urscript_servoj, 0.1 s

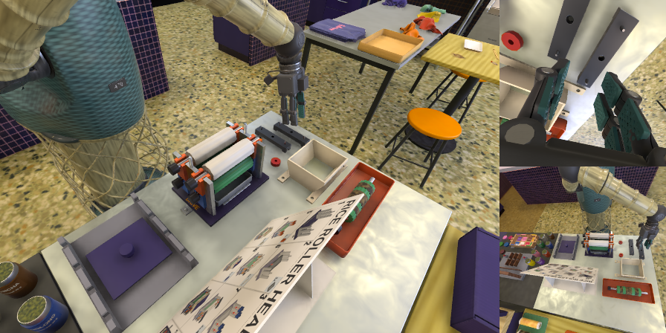R joints 124 -5 56 91 -69 -58 87, 713 251 958, 27 -3 -96, 6 100 -2, 44. Torso joints 582. Base. Camera 914 -418 1432, -32 60 -73, 86 51 5
servoj([2.1721, -0.0908, 0.9853, 1.5888, -1.1981, -1.0149, 1.5176])
rq_move(155)
set_torso([0.582])
set_base([0.000, 0.000, 0.0000])

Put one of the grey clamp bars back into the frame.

servoj([2.1571, -0.1580, 0.9472, 1.5430, -1.2102, -1.0001, 1.6692])
set_torso([0.583])
